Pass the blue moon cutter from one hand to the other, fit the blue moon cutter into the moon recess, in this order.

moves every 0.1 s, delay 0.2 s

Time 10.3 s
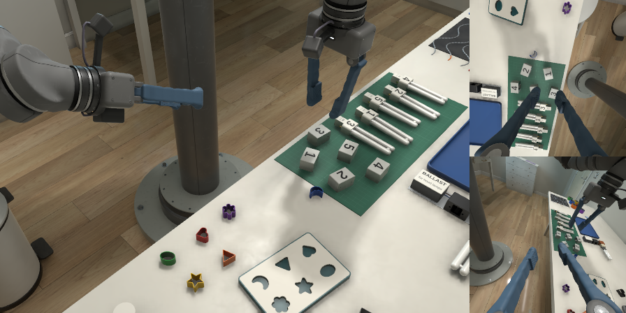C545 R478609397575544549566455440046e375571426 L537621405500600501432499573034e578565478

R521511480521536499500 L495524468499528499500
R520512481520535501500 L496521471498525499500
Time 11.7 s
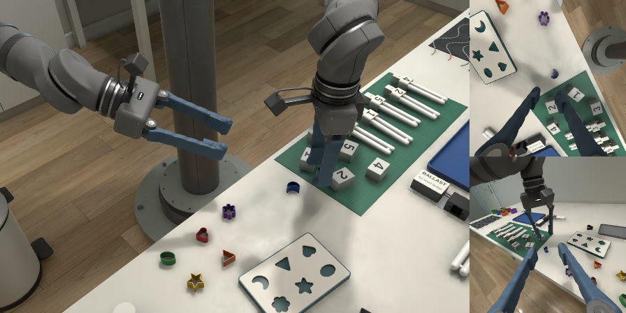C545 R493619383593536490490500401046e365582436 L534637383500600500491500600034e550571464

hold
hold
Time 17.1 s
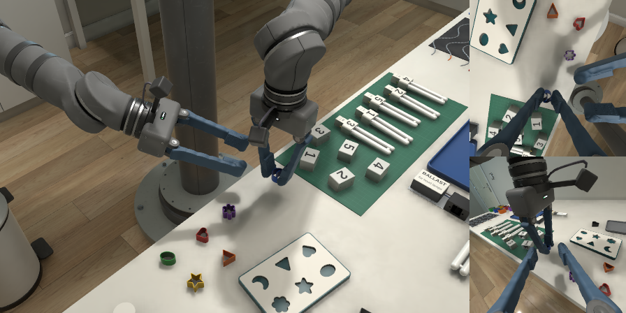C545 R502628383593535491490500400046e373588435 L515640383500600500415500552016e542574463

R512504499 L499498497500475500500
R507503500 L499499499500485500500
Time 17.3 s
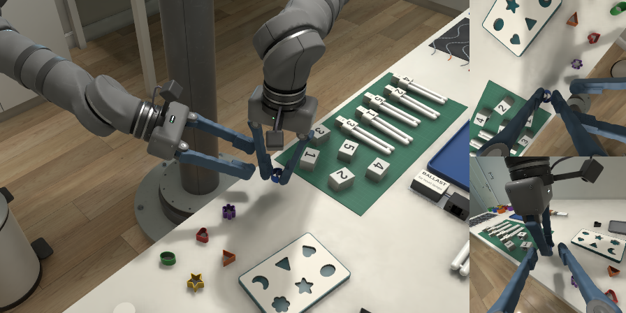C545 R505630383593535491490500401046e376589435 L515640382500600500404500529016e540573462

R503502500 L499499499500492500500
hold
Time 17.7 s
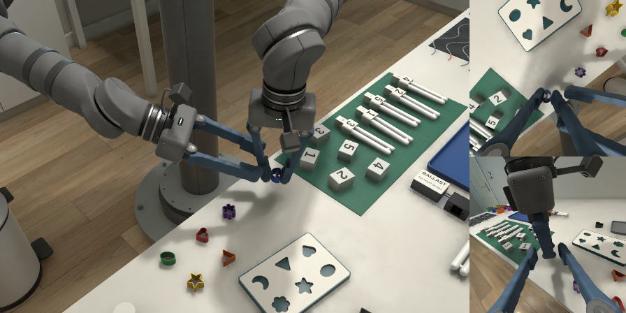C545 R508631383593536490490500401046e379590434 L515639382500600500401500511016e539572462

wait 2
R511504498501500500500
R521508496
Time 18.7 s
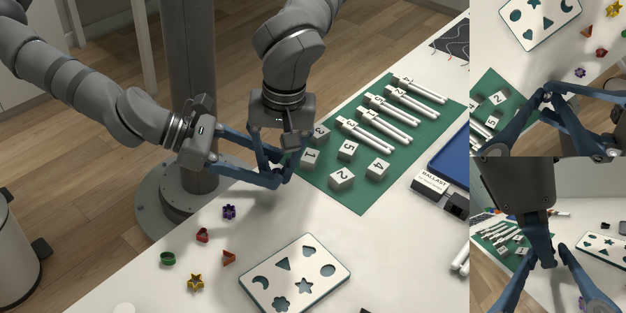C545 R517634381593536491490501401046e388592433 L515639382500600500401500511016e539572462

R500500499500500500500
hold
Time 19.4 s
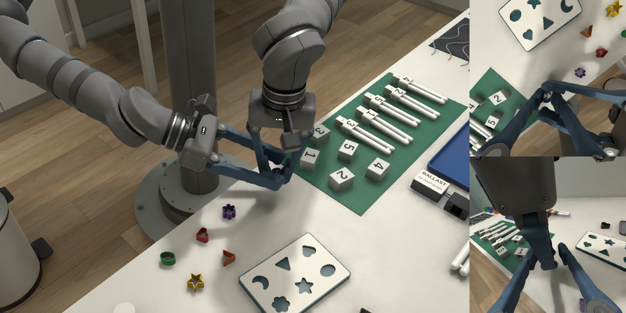C545 R517634381593536490489501401046e389592432 L515639382500600500401500511016e539572462

hold
hold
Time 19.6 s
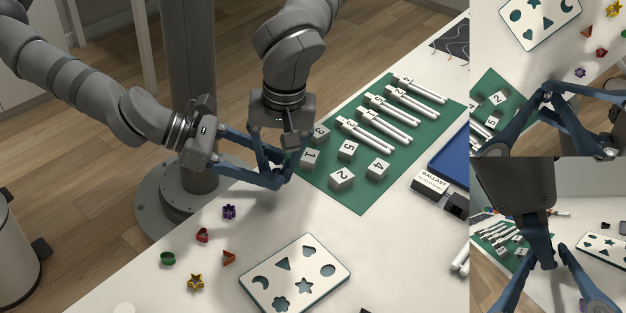C545 R517635381593536490489501401039e389592432 L515639382500600500401500511016e539572462

hold
hold
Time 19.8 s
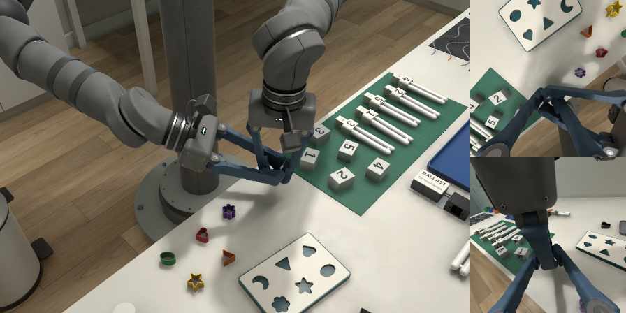C545 R517635381593536490489501401023e389592433 L515639382500600500401500511016e539572462

R500500500500500500495
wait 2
L500500500500500500540
L500500500500500500540
L500500500500500500540
L500500500500500500540
L500500500500500500540
L500500500500500500536
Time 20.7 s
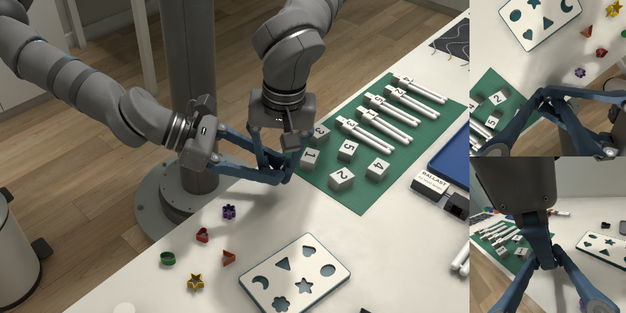C545 R517635381593536490489501401023e389592433 L515639382500600500401500511019e539572462

hold
hold
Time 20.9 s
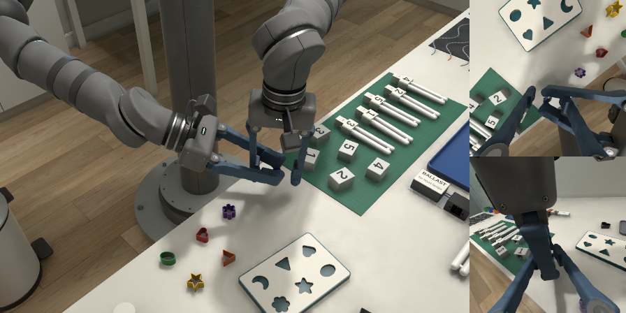C545 R517635381593536490489501401023e389592433 L515639382500600500401500511056e539572462

hold
hold
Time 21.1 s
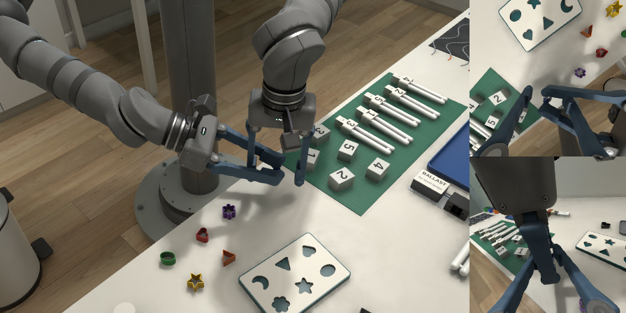C545 R517635381593536490489501401023e389592433 L515639382500600500401500511077e539572462

L500494500
L500481500
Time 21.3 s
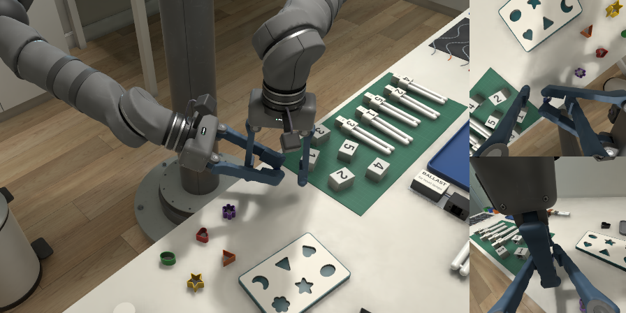C545 R517635381593536490489501401023e389592433 L515639382500600500401500511078e539572462

L502466502
L506452504
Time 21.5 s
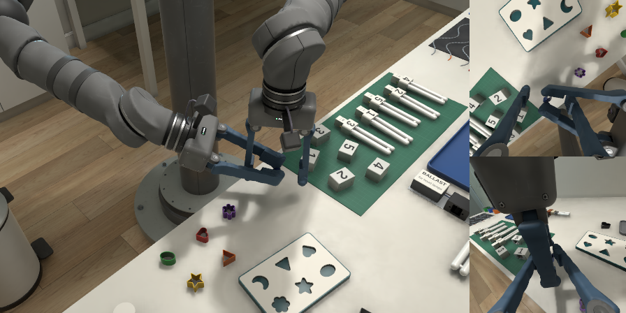C545 R517635381593536490489501401023e389592433 L515638382500600500401500511078e539572462

L518453512
L533465522
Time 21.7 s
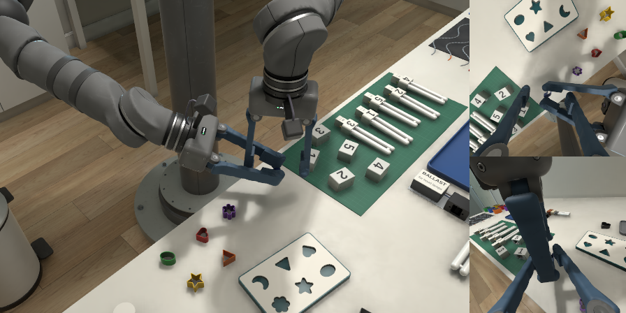C545 R517635381593536491490501401023e389592433 L515632382500600500401500511078e541570461

R502501498500505500500 L546478530
R505502494500512501500 L551487535
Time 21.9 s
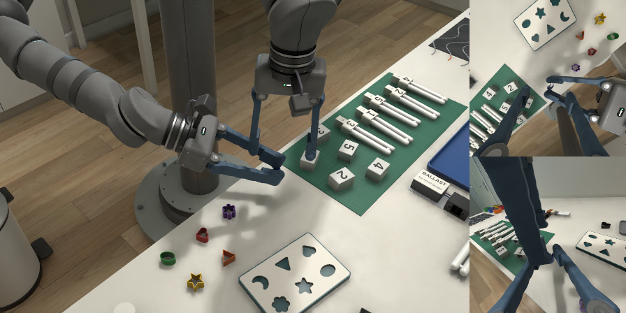C545 R517635381593536491489501401023e389592433 L518623384500600500401500511078e545568462

R511501494500516500500 L547491532
R512499496500515500500 L536495525
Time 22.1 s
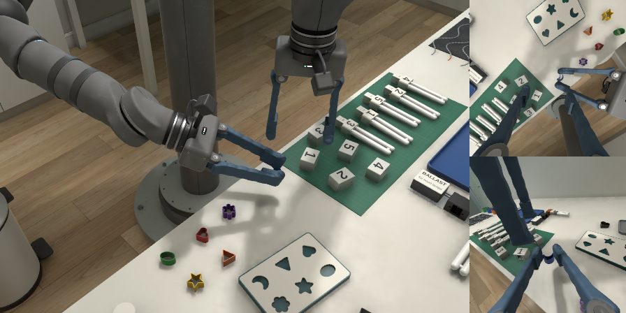C545 R517635381592536488486501401023e389592432 L526620390500600499401500511078e555568465

R507499496500512499500 L526497518
R501499494500510499500 L519498514501500500500
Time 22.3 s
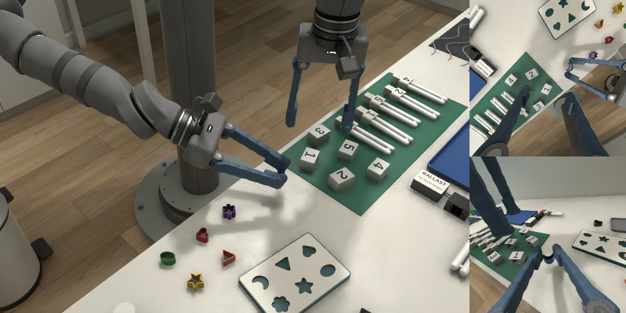C545 R521635380590536477475501403023e390584428 L536618396500600499401500511078e568569472

R497502491500511500500e524450480 L517497512
R499503492500511501500 L518498512
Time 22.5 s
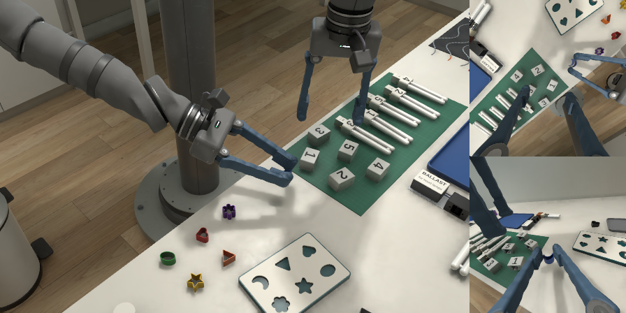C545 R521635380589535472470501405023e392577424 L538618398500600500401500511078e570569473

R502503491500513501500 L519497513
R505503490500518501500 L527496518
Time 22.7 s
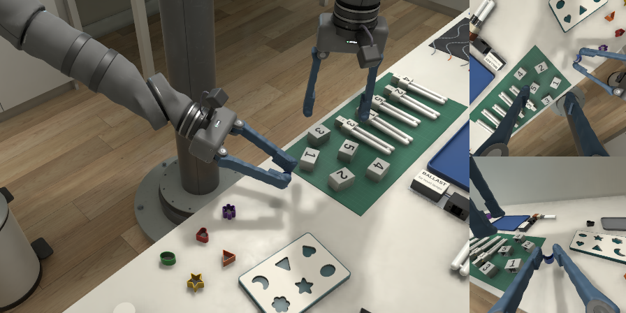C545 R521635379588535467464502407023e395569421 L541617400500600499401500511078e573569476

R509504488500524501500 L536494524
R511505486499530502500 L539494526
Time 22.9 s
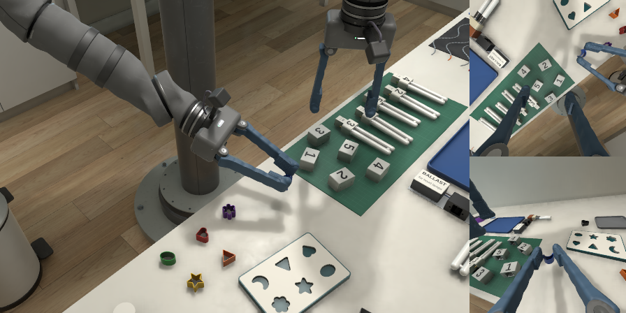C545 R521635377585535460457502410023e399564419 L544617403500600500401500511078e576569478

R511507485499533502500 L535494524
R510508486500533502500 L523496516
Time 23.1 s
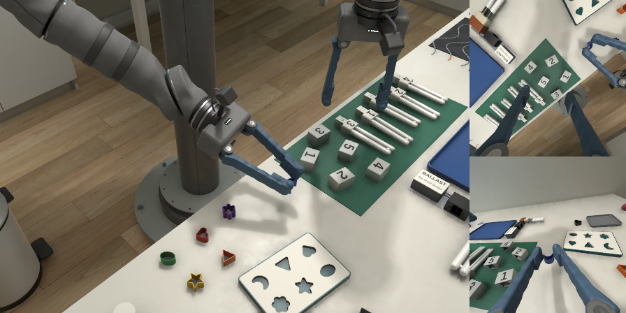C545 R523635375578535449445502417023e405562418 L551616407500600500401500511078e581568482

R510509488500532501500
R509514491500527501500
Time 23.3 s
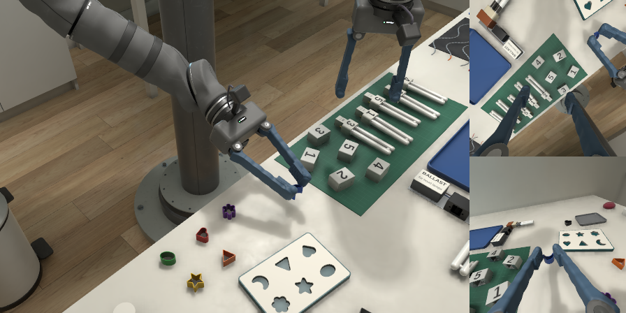C545 R525637372567535434430501429023e413562418 L557615412500600499401500511078e586568487

R507519494500522500500
R504521497500514500500
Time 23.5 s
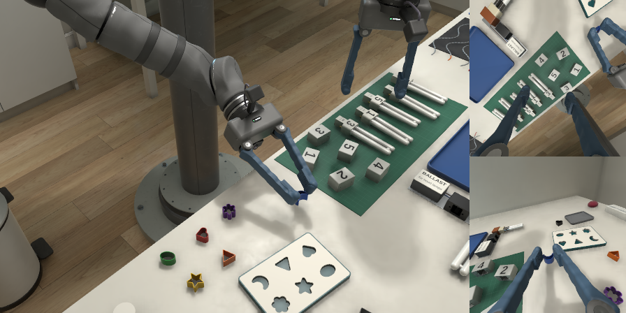C545 R527638370553536424418500443023e421566420 L558614413500600500401500511078e588567489

R502520499
R501515500
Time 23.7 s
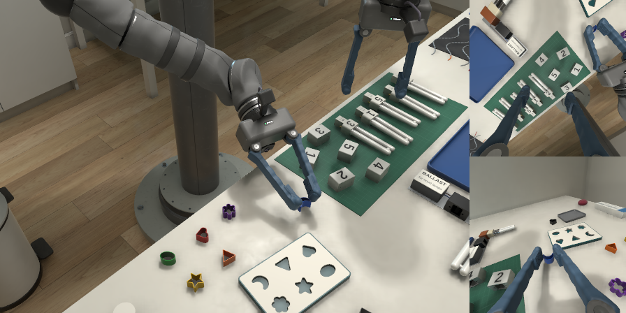C545 R528641368544536418412500453023e428572423 L558614413500600500401500511078e588567489

hold
R500504500
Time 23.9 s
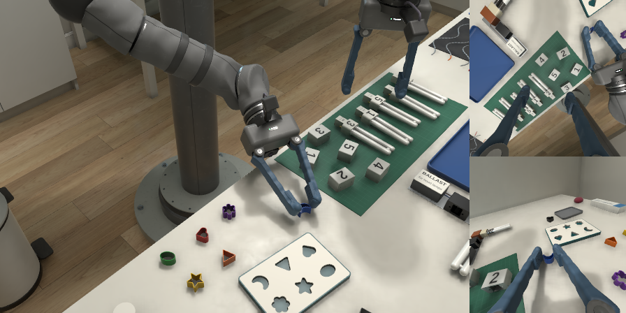C545 R528645368540536416410500457023e431576426 L558614413500600500401500511078e588567489

hold
hold
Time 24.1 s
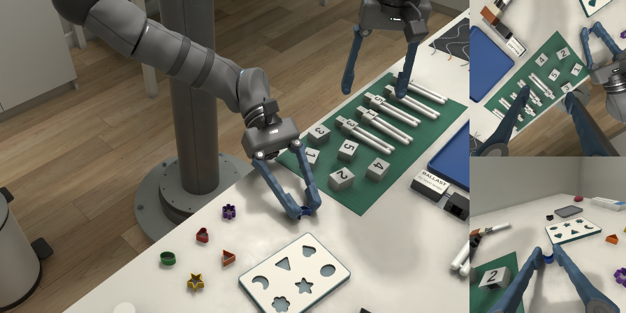C545 R528646368540536416410500457023e432577426 L558614413500600500401500511078e588567489

hold
hold
R500501500500500500513
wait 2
R500500500
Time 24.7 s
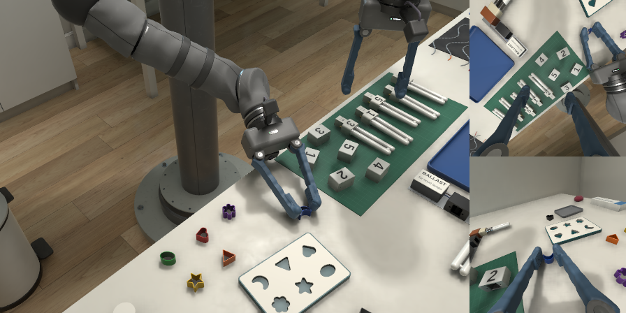C545 R528646368541536416410500457023e432577427 L558614413500600500401500511078e588567489

hold
hold
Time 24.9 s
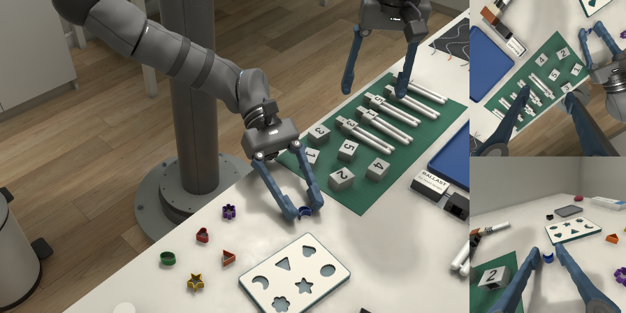C545 R528647368540536416410500457036e432578427 L558614413500600500401500511078e588567489

R500500500501498500500
R501500500502493501500
R501500500503488503500
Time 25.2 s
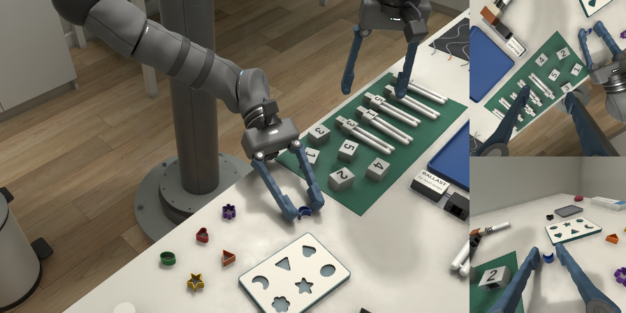C545 R528646368541536416410500457036e432578427 L558614413500600500401500511078e588567489

R501500499504484504500
R502501500505482504500
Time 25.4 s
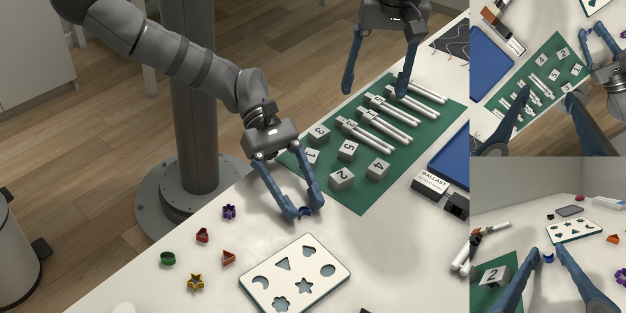C545 R528646369543537417411500454036e431577426 L558614413500600500401500511078e588567489

R501501500506481504500
R501501501506481505500
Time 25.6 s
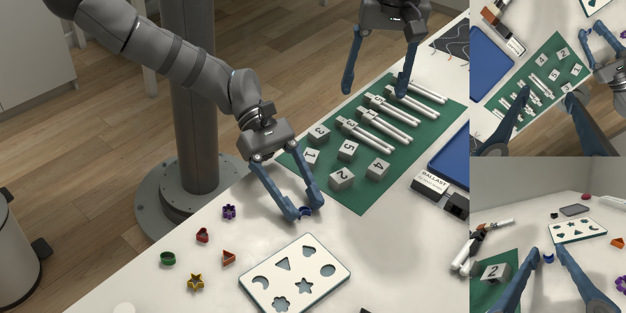C545 R529646368549539422416499446036e428573424 L558614413500600500401500511078e588567489

R500501501506481505500
R501501502505482504500
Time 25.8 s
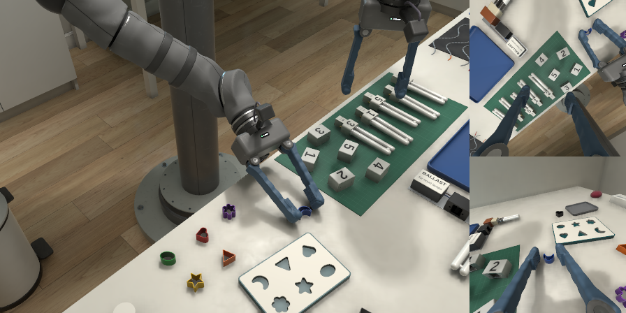C545 R529647368556543429422499437036e426569422 L558614413500600500401500511078e588567489

R500501501505485503500
R500500501504488503500
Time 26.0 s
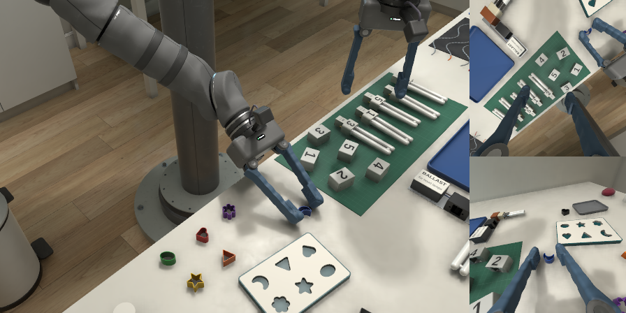C545 R529647369562547437430498429036e424565420 L558614413500600500401500511078e588567489

R500499500503490502500
R500500500502493502500
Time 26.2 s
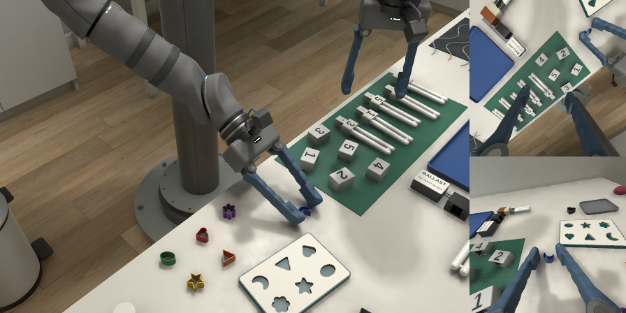C545 R529647369567550445437499422036e422563419 L558614413500600500401500511078e588567489

R499501500
hold
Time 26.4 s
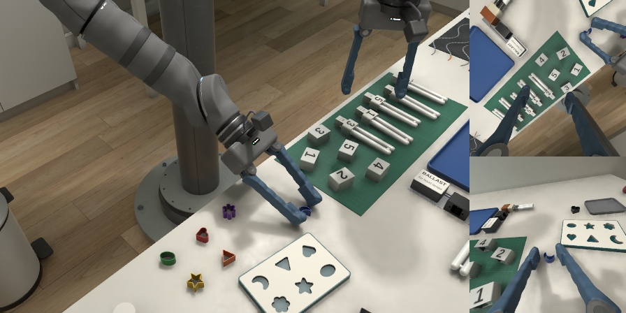C545 R529647369569552450442500419036e421561419 L558614413500600500401500511078e588567489

hold
hold
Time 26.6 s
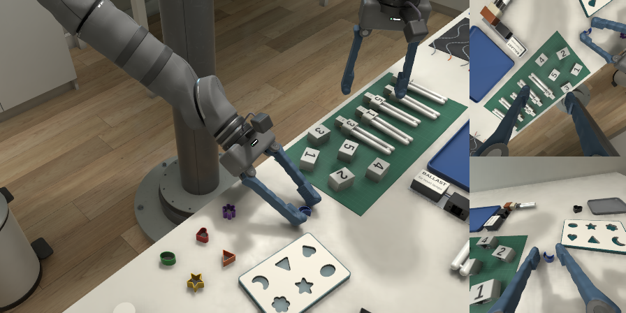C545 R529647369570553453444500417036e421560419 L558614413500600500401500511078e588567489

hold
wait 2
R500499499500500500484
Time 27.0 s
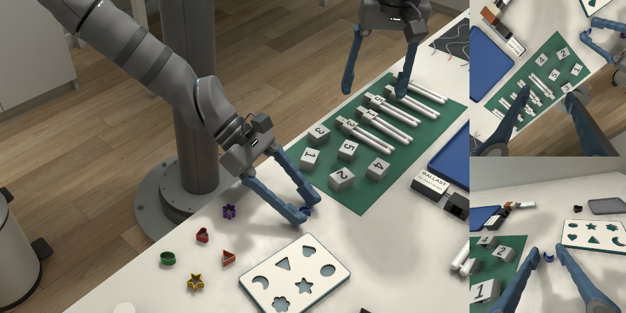C545 R529647369570553453444500417036e421560419 L558614413500600500401500511078e588567489

R501498499
R501498499500499500500
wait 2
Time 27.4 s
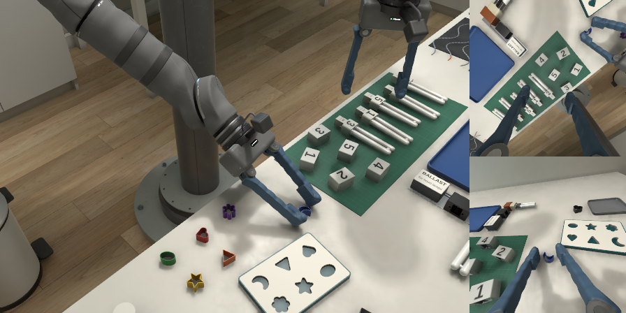C545 R529647369570553453444500417032e421560419 L558614413500600500401500511078e588567489

hold
R500500500500500500496
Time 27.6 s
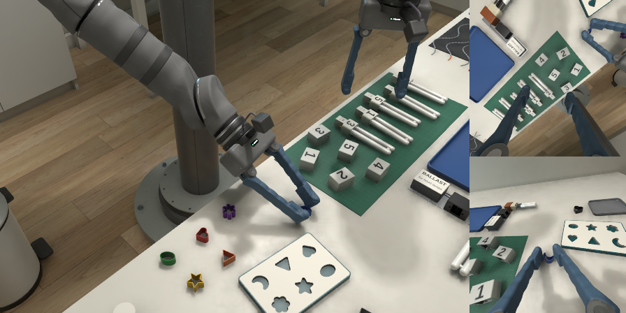C545 R529646369571553453445500416023e421560419 L558614413500600500401500511078e588567489

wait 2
R499485500500501500500
R498472498500502500500
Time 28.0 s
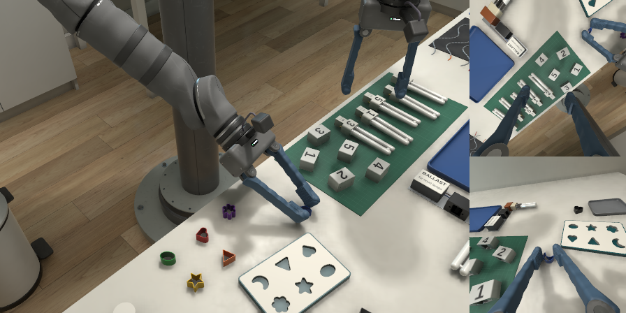C545 R529646369571553454445500416023e421560419 L558614413500600500401500511078e588567489

R494469490500508500500
R490477483500514500500
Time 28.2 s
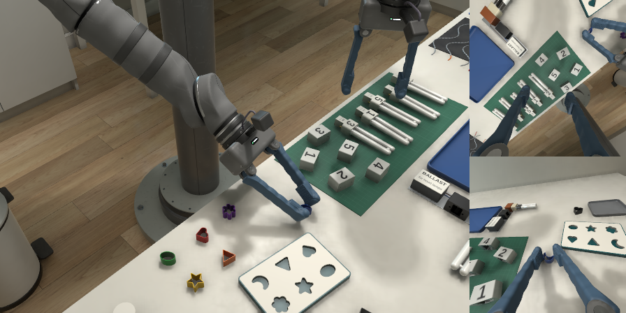C545 R529644368571553453445500417023e421559418 L558614413500600500401500511078e588567489

R487488477500518500500e508489500
R485495475500521500500e507501501
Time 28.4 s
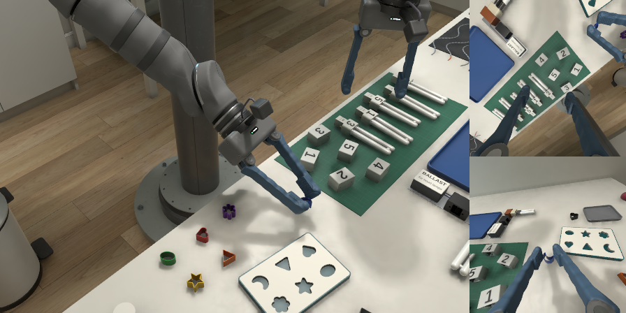C545 R528638367568553450441500419023e420553417 L558614413500600500401500511078e588567489

R483499474500522501500e506510502
R483501474500522501500e509511503
